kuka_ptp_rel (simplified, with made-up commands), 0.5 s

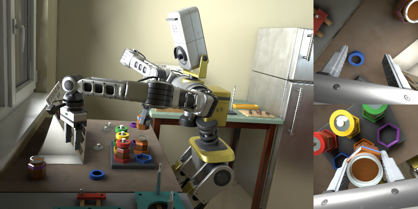R joints 113 -1 -89 116 -77 89 -46, 261 51 174, 20 -8 -98, -32 -95 1, 52. L joints 107 43 -108 71 -76 88 -123, 539 301 152, -1 0 -100, 51 -86 0, 65. Torso joints 299. Base. Camera 438 1290 544, -18 -96 -23, -98 16 10

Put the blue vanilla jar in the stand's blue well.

R: PTP_REL {A1 -8.85, A2 -11.52, A3 -5.97, A4 -10.54, A5 -12.87, A6 -9.52, A7 -37.08}
R: GRIP(39.9)
L: PTP_REL {A1 -0.08, A2 -0.06, A3 -0.03, A4 -0.03, A5 -0.02, A6 -0.08, A7 0.02}
SET_torso({t1 1.0})
